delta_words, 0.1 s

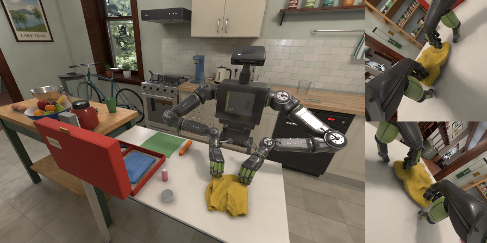R 187 646 658, -14 93 -33, 14 -31 -94, 37, tips 15 20 124, 21 72 125, 4 72 125, -12 72 122, -28 73 109. L 325 646 614, -16 93 -32, 81 31 50, 37, tips 14 -20 124, 21 -72 125, 4 -71 126, -13 -72 122, -27 -77 110. Base. Camera 1469, 0 45 89, 100 -1 0

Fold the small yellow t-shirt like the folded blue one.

R down 2 near 4 tipnear 2 tipleft 1 close 7t501503500i500495500m500495500r500495500l500495500 L left 3 down 2 near 2 tipnear 2 tipleft 1 close 8t501496500i500505500m500506500r500506500l500503500 B500500500
